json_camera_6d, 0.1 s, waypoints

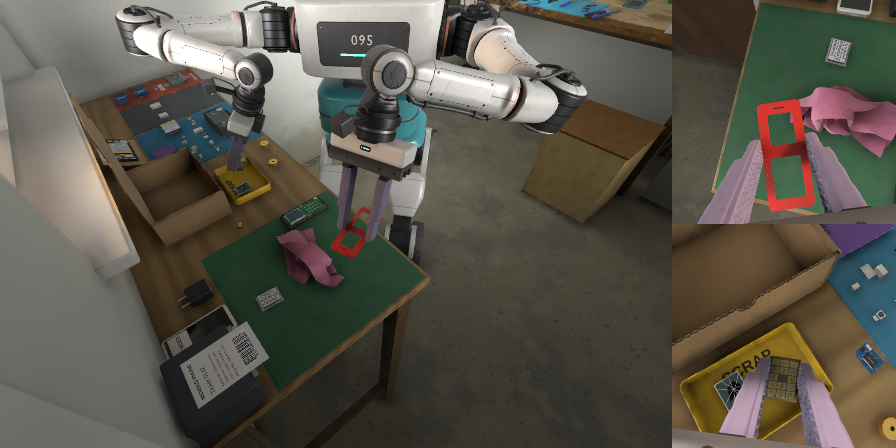R -267 -164 888, -38 59 71, 6 -75 66, 30. L 38 5 605, -13 85 52, -83 -37 41, 47. Base. Camera 584, -7 -66 -74
{"right": {"position": [-0.267, -0.164, 0.888], "rotation": [-0.924, -0.294, -0.246, 0.064, -0.751, 0.658], "gripper": 0.030}, "left": {"position": [0.038, 0.005, 0.605], "rotation": [-0.536, 0.380, -0.754, -0.835, -0.373, 0.405], "gripper": 0.047}, "base": [0.000, 0.000, 0.000]}

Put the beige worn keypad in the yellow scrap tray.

{"right": {"position": [-0.266, -0.164, 0.888], "rotation": [-0.924, -0.292, -0.246, 0.062, -0.751, 0.658], "gripper": 0.026}, "left": {"position": [0.038, 0.005, 0.605], "rotation": [-0.536, 0.380, -0.754, -0.835, -0.373, 0.405], "gripper": 0.039}, "base": [0.000, 0.000, 0.000]}
